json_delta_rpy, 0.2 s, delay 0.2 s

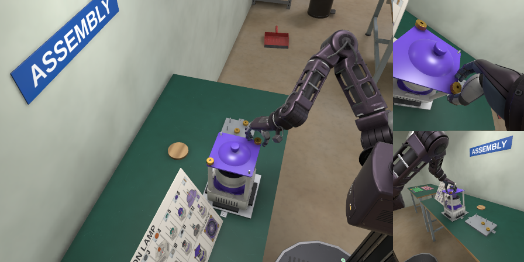R 434 -141 254, 0 0 -100, 95 -31 0, 41, tips 12 13 104, 20 66 105, 6 66 105, -8 33 54, -18 33 48. Base. Camera 371 609 1124, 24 -62 -74, -95 -32 -3

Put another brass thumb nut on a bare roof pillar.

{"arm": {"position": {"x": 0.0, "y": 0.0, "z": 0.5}, "ring": {"ring_x": 0.0, "ring_y": 0.0, "ring_z": 1.2}}}
